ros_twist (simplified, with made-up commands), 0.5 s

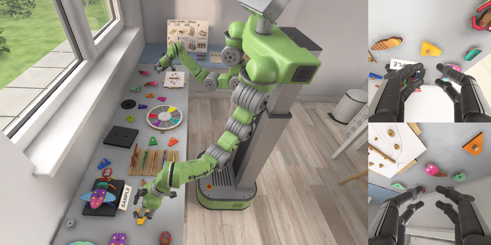R 531 -458 159, 50 -40 -77, 61 79 -1, 24, tips 18 -20 147, 18 20 147, -18 20 147, -18 -20 147. L 515 516 92, 52 9 -85, -17 98 0, 25, tips 18 21 147, 18 -21 146, -18 -20 146, -18 20 146. Base. Camera 355 803 840, -1 -72 -70, -100 0 2

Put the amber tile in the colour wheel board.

right_twist: {linear: {x: 0.000, y: 0.000, z: 0.000}, angular: {x: 0.00, y: 0.00, z: 0.00}}
right_gripper: {position: 0.024}
right_thumb: {thumb_x: 0.000, thumb_y: 0.000, thumb_z: 0.000}
right_index: {index_x: 0.000, index_y: 0.000, index_z: 0.000}
right_middle: {middle_x: 0.000, middle_y: 0.000, middle_z: 0.000}
right_ring: {ring_x: 0.000, ring_y: 0.000, ring_z: 0.000}
left_twist: {linear: {x: 0.001, y: -0.001, z: -0.005}, angular: {x: 0.00, y: 0.00, z: 0.00}}
left_gripper: {position: 0.025}
left_thumb: {thumb_x: 0.000, thumb_y: 0.000, thumb_z: 0.000}
left_index: {index_x: 0.000, index_y: 0.000, index_z: 0.000}
left_middle: {middle_x: 0.000, middle_y: 0.000, middle_z: 0.000}
left_ring: {ring_x: 0.000, ring_y: 0.000, ring_z: 0.000}
cmd_vel: {linear: {x: 0.000, y: 0.000}, angular: {z: 0.000}}
